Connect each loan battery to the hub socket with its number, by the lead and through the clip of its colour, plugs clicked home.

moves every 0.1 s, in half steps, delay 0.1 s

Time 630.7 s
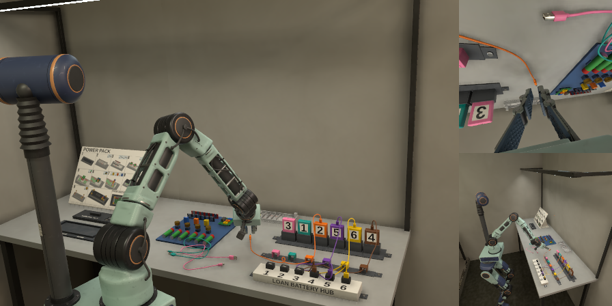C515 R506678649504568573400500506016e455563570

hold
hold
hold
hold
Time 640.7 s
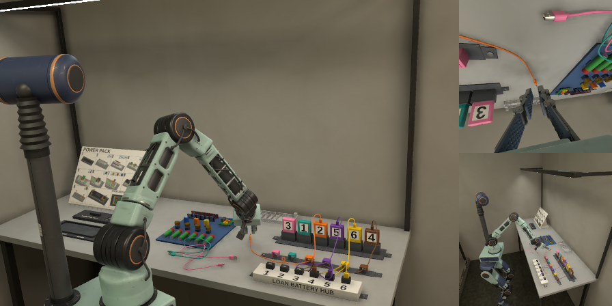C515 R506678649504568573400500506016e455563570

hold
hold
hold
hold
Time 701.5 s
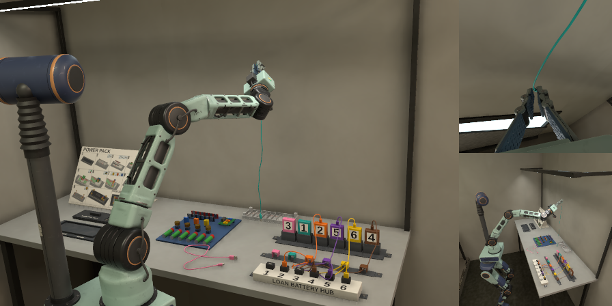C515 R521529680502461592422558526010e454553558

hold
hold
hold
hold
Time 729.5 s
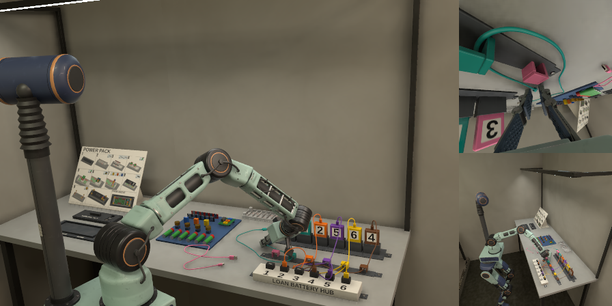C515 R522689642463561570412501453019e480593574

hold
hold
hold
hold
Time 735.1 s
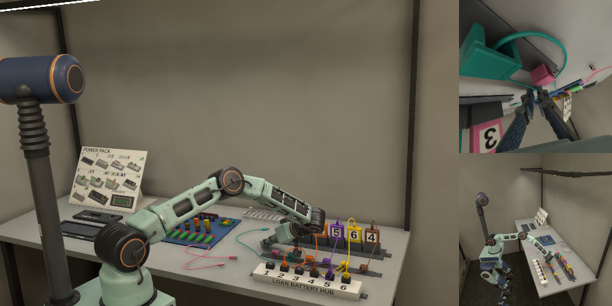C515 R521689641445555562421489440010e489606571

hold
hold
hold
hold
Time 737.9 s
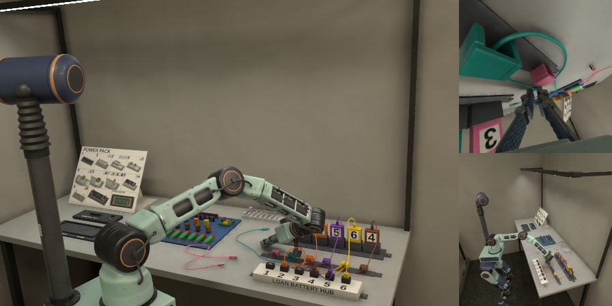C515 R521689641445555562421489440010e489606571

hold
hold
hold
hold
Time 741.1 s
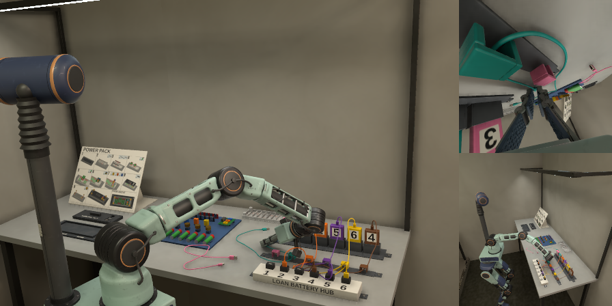C515 R521689641445555562421489440010e489606571

hold
hold
hold
hold
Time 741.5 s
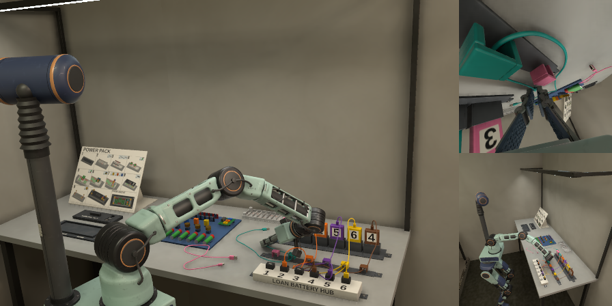C515 R521689641445555562421489440010e489606571

hold
hold
hold
hold
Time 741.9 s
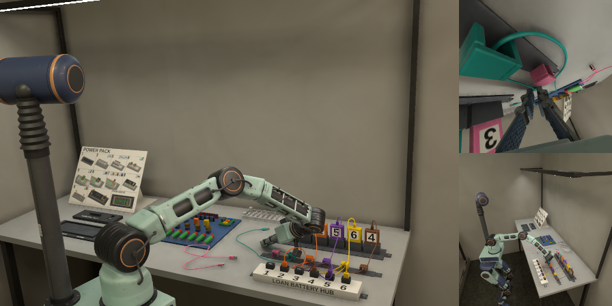C515 R521689641445555562421489440010e489606571

hold
hold
hold
hold
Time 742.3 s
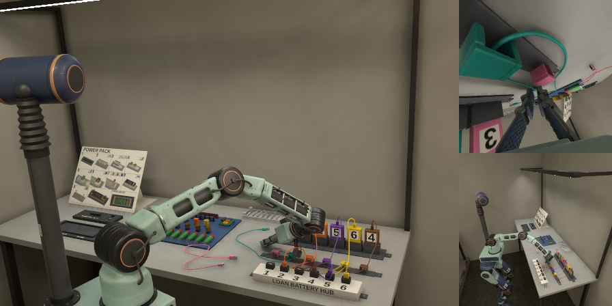C515 R521689641445555562421489440010e489606571

hold
hold
hold
hold
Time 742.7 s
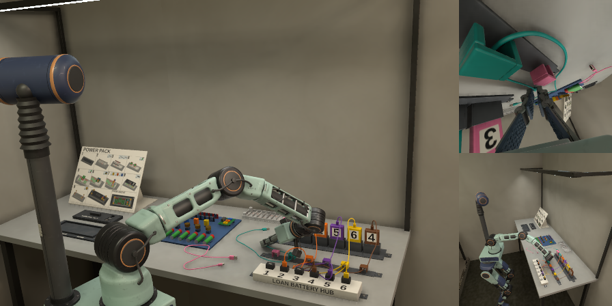C515 R521689641445555562421489440010e489606571

hold
hold
hold
hold
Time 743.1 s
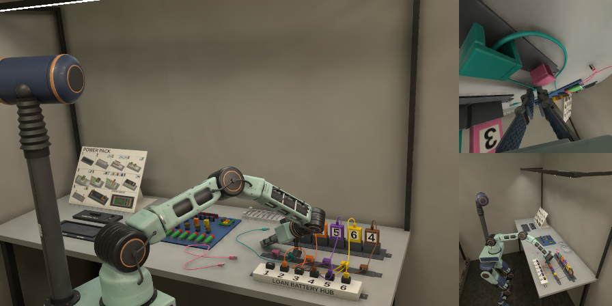C515 R521689641445555562421489440010e489606571

hold
hold
hold
hold
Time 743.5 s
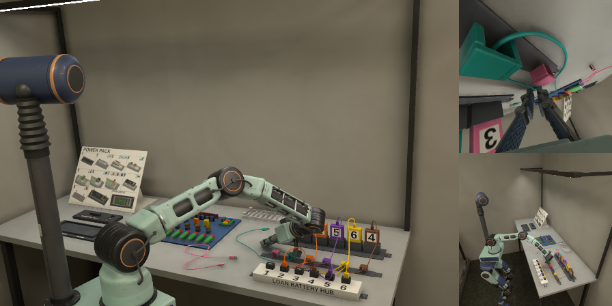C515 R521689641445555562421489440010e489606571

hold
hold
hold
hold
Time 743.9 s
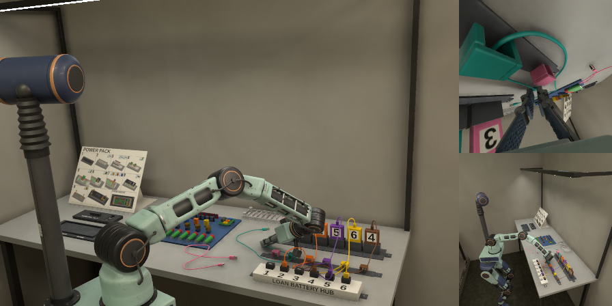C515 R521689641445555562421489440010e489606571

hold
hold
hold
hold
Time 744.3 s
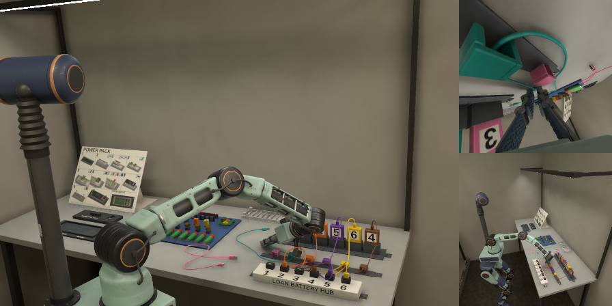C515 R521689641445555562421489440010e489606571

hold
hold
hold
hold
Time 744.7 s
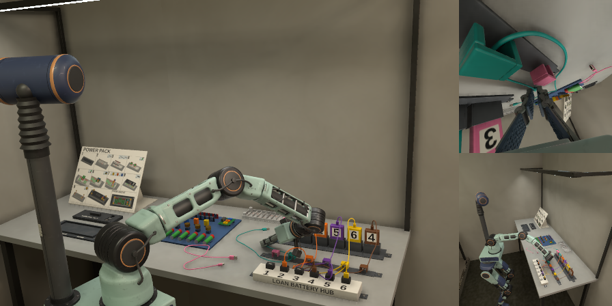C515 R521689641445555562421489440010e489606571

hold
hold
hold
hold
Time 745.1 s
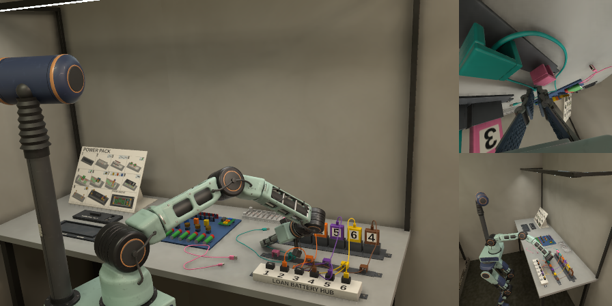C515 R521689641445555562421489440010e489606571

hold
hold
hold
hold
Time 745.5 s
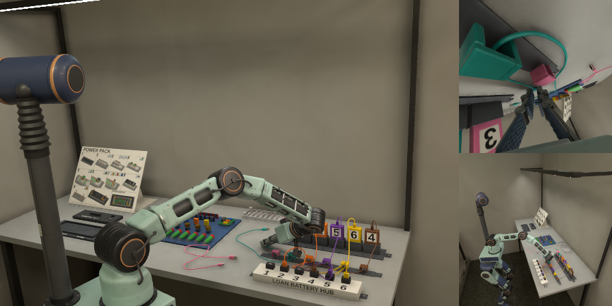C515 R521689641445555562421489440010e489606571

hold
hold
hold
hold
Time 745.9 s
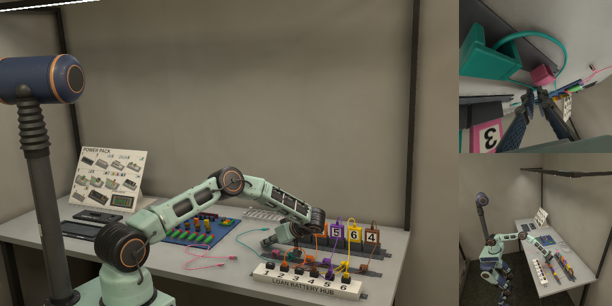C515 R521689641445555562421489440010e489606571

hold
hold
hold
hold
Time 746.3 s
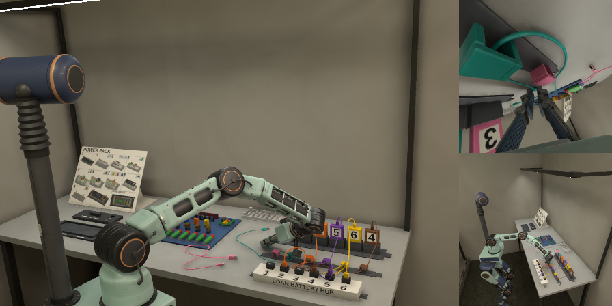C515 R521689641445555562421489440010e489606571

hold
hold
hold
R498500499506500490500
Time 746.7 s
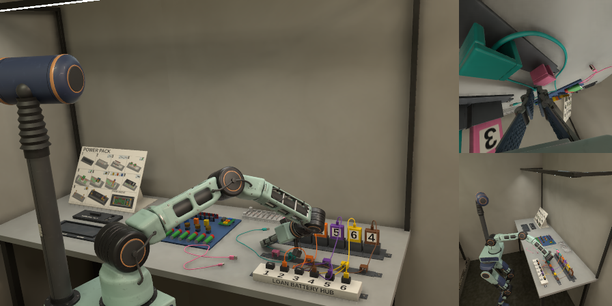C515 R521689641445555562421489440010e489606571

R497500497514500481508e481466510
R496500499510500485500
hold
hold
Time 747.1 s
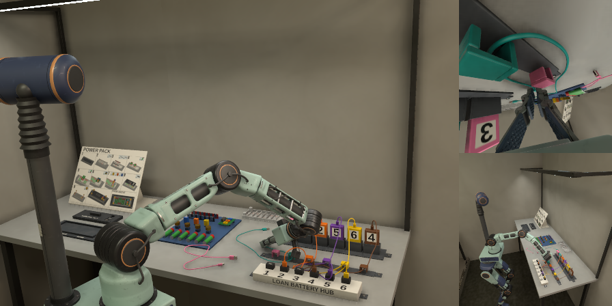C515 R521689641450556566420501440008e486601573

R500500500500500500500
R498502499
R497504497
R495504496
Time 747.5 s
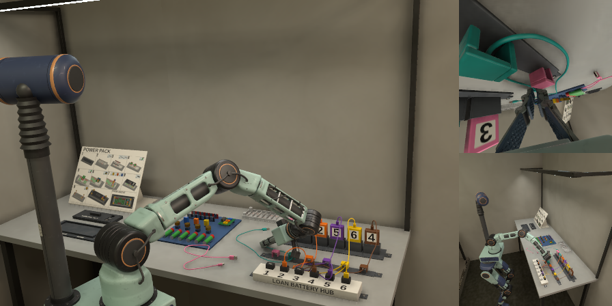C515 R521689641450556566420501440008e486601573

R495506496
R495508496
R494508495
R495506496
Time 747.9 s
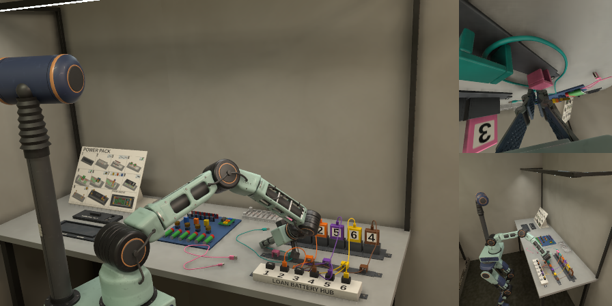C515 R520689641451555567420501440008e486600573

R497504497499500502495
hold
hold
hold
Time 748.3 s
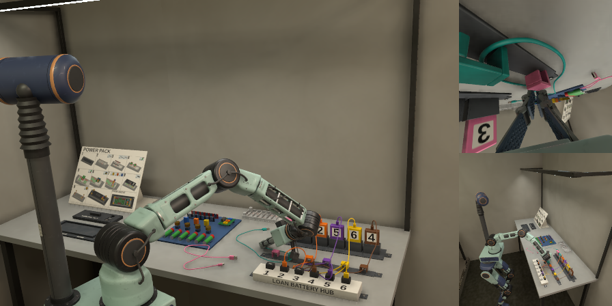C515 R520689640450555567420501440006e486600572

R500502500
hold
hold
hold
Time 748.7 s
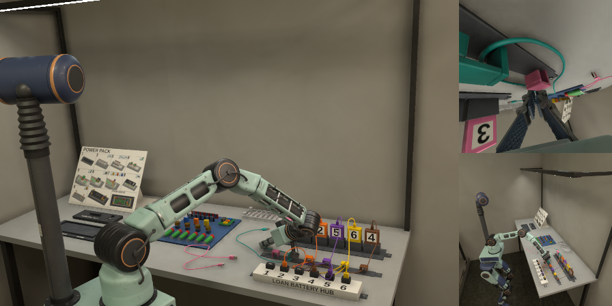C515 R520689640450555567420500440005e486600572

hold
hold
hold
hold
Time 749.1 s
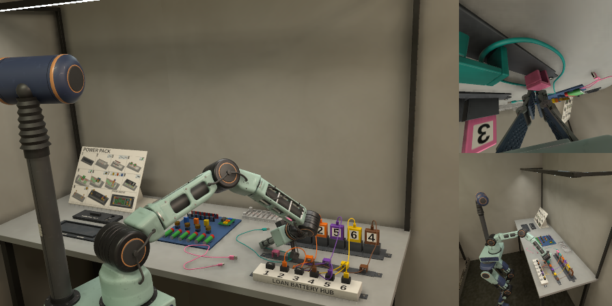C515 R520689640450555567420500440005e486600572

hold
hold
hold
R500500500
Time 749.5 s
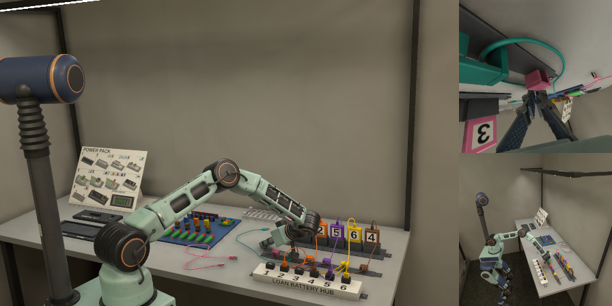C515 R520689640450555567420500440005e486601572

R500500500498500499504
R500498500
R500498500500500500500
R504500495503500503500
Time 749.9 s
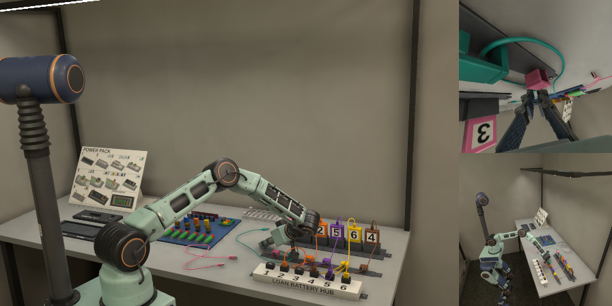C515 R520689640451556566420501440010e486600573

R507502492507500504500
R505502494
R501502498502500501500
hold
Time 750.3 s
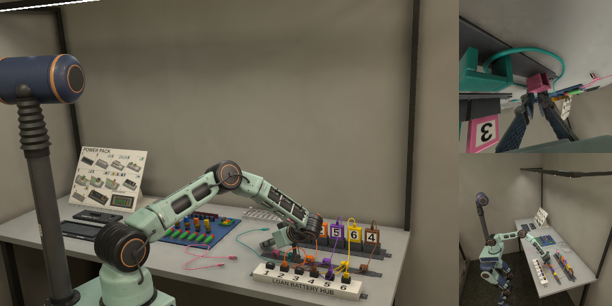C515 R521689639450553568420501440010e488602571

hold
hold
hold
hold
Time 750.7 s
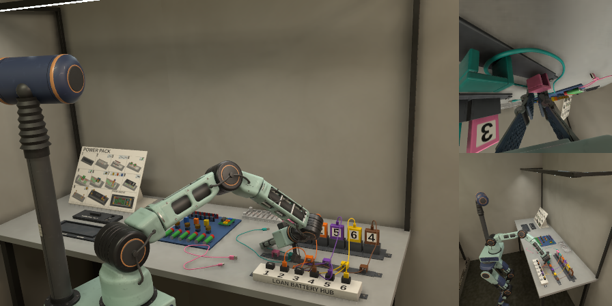C515 R521689639449553568420501440010e488602571

hold
hold
hold
R499502502500500500495
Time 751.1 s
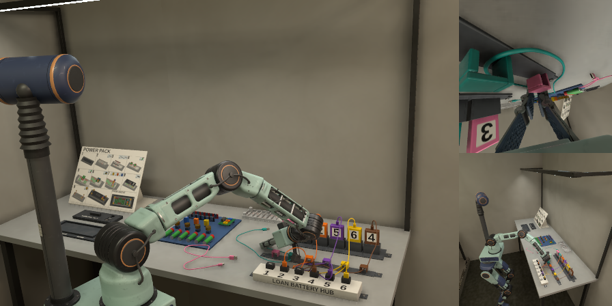C515 R521689639449553568420501440010e488602571

R499502502500500500495
R499502502500500500495
hold
hold
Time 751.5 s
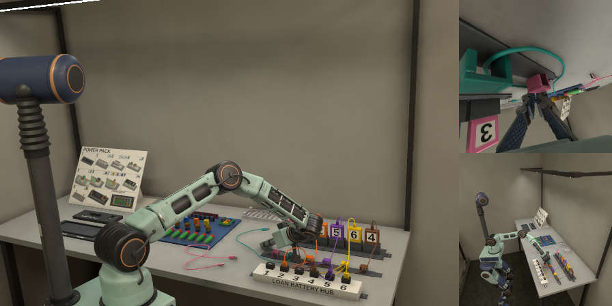C515 R520689639449553568420501440005e488602571

hold
hold
hold
R500502500
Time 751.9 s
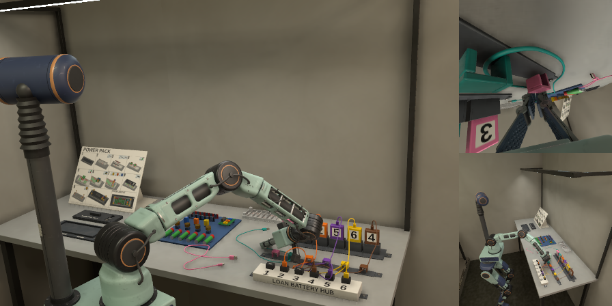C515 R520689639449553568420501440005e488602571

hold
hold
hold
hold
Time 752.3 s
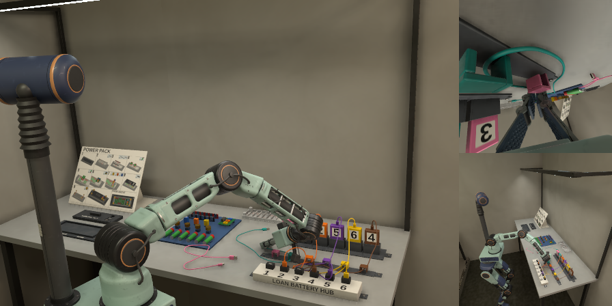C515 R520689639449553568420501440005e488602571

hold
hold
hold
hold
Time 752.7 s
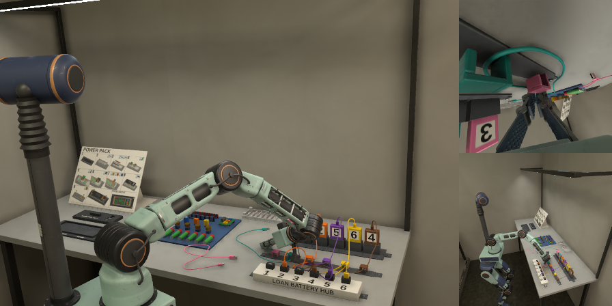C515 R520689639449553568420501440005e488602571

hold
hold
hold
hold
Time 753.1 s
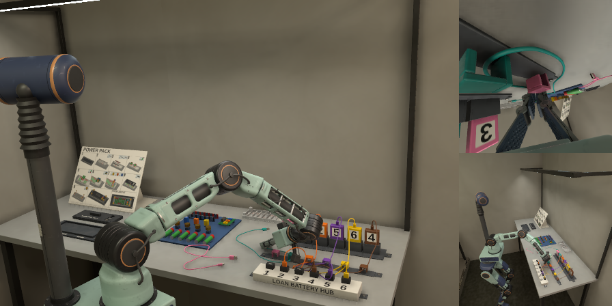C515 R520689639449553568420501440005e488602571

hold
hold
hold
hold
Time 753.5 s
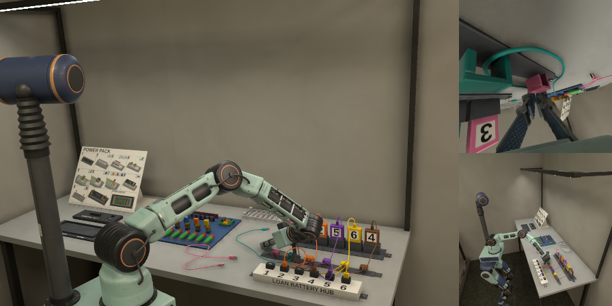C515 R520689639449553568420501440005e488602571

hold
hold
hold
hold
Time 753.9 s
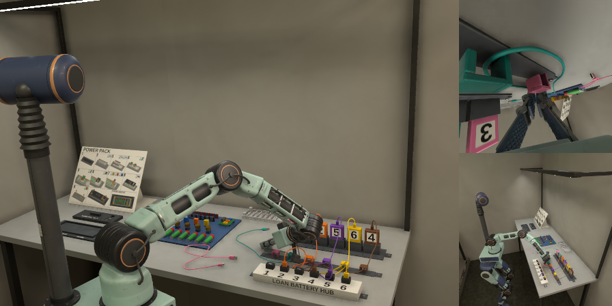C515 R520689639449553568420501440005e488602571

hold
hold
hold
hold
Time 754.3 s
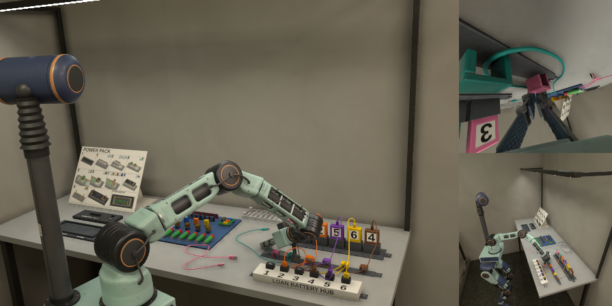C515 R520689639449553568420501440005e488602571

hold
hold
hold
hold
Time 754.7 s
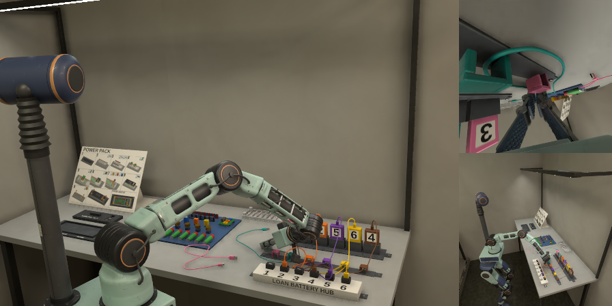C515 R520689639449553568420501440005e488602571

hold
hold
hold
hold
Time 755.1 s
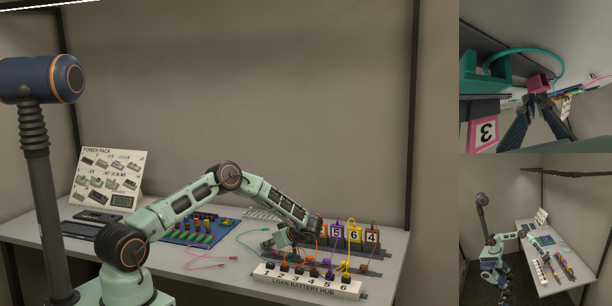C515 R520689639449553568420501440005e488602571

hold
hold
hold
hold
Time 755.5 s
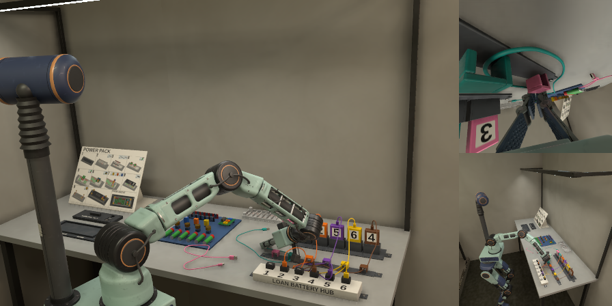C515 R520689639449553568420501440005e488602571

hold
hold
hold
hold
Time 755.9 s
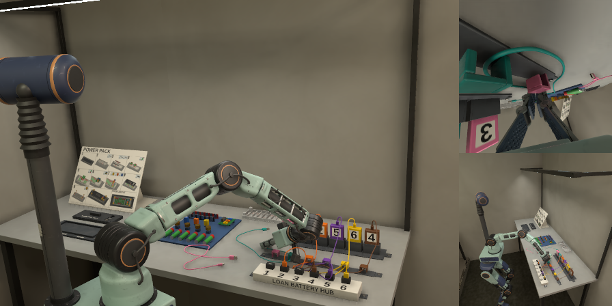C515 R520689639449553568420501440005e488602571

hold
hold
hold
hold
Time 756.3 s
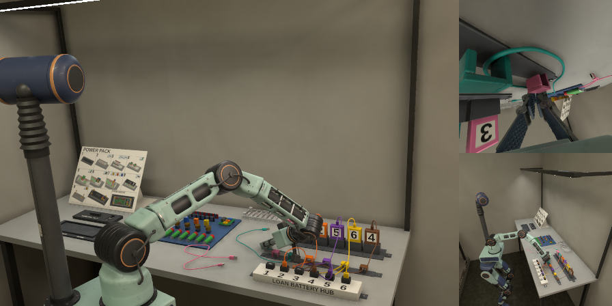C515 R520689639449553568420501440005e488602571

hold
hold
hold
R497502497 B502500500
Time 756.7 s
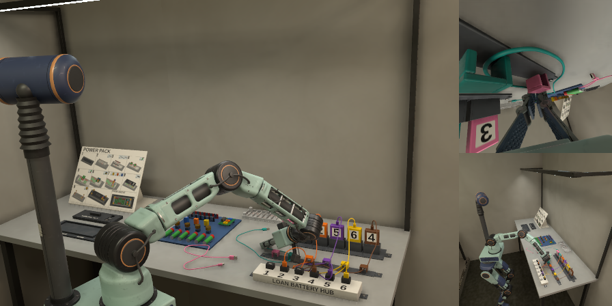C515 R520689639449553568420501440005e488602571

R490502494 B505499500
R485502490 B508498500
R482502487 B511497500
R479502484 B513497500
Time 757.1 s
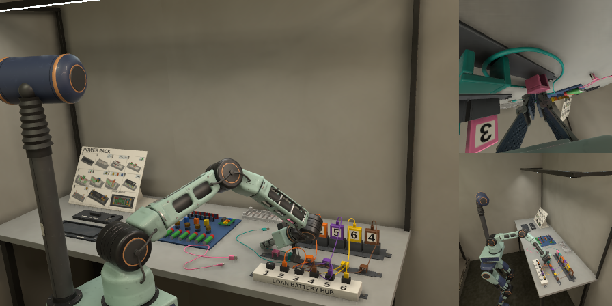C515 R520689639450553568420501440005e489599573

R479502484 B513497500
R479502484 B513497500
R481502486 B512497500
R484502488 B510497500
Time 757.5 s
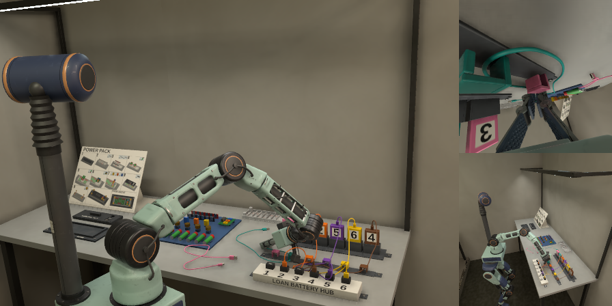C515 R520689639449552568420501440005e492595577

R488502492 B507498500
R493502496 B504499500
hold
R500502500
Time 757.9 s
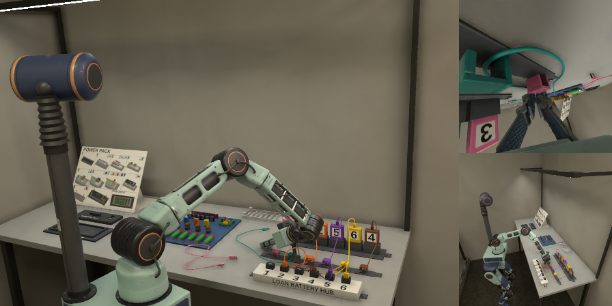C515 R520689639449552568420501440005e493593578

hold
hold
R500500500
hold
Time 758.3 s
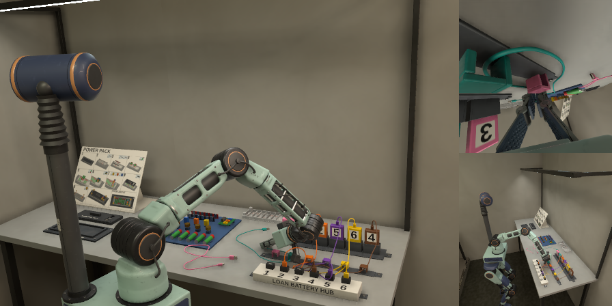C515 R520689639449552568420501440005e493593578

hold
hold
hold
hold
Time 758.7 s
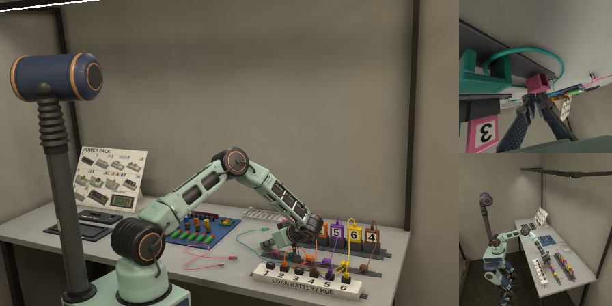C515 R520689639449553568420501440005e493593578

R500492503
R500480503500500497500
R500460506495498493500
R504442511492496488500
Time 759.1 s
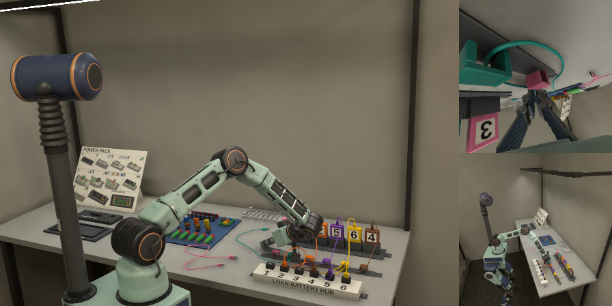C515 R520687639450554568420501440005e491589578

R507428519487496478500
R513422525481494470500
R520420528476492460500e425442516
R533426529473490455500e425458522
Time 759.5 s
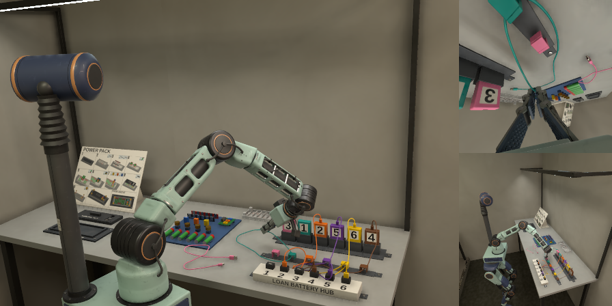C515 R522671644459570559423509436005e478576580

R545432531470490452500
R556444527470490450500
R564460521470490450500
R566472513471492454500
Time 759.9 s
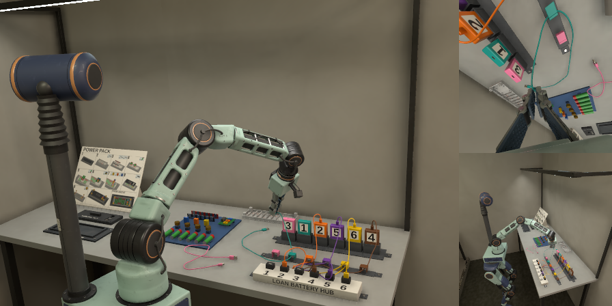C515 R533657649486591538434520427005e466573585

R568484504473492455500
R571494495474492456500
R563504492478492462500
R552514489482494469500
